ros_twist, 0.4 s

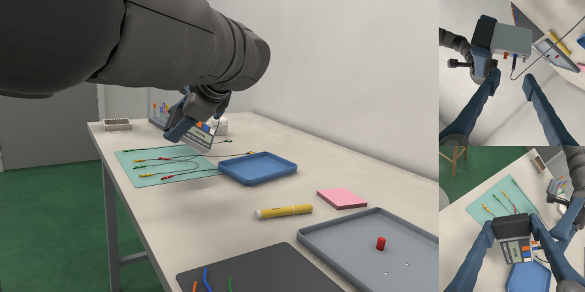R 456 39 158, -28 77 -58, 34 64 69, 58. L 533 112 177, 8 -99 -12, 83 14 -54, 40. Camera 411 -622 320, 19 93 -31, 98 -19 5

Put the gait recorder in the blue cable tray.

right_twist: {linear: {x: 0.037, y: 0.013, z: -0.011}, angular: {x: -0.20, y: -0.15, z: 0.11}}
right_gripper: {position: 0.049}
left_twist: {linear: {x: -0.018, y: 0.196, z: 0.050}, angular: {x: 0.00, y: 0.00, z: 0.00}}
left_gripper: {position: 0.060}
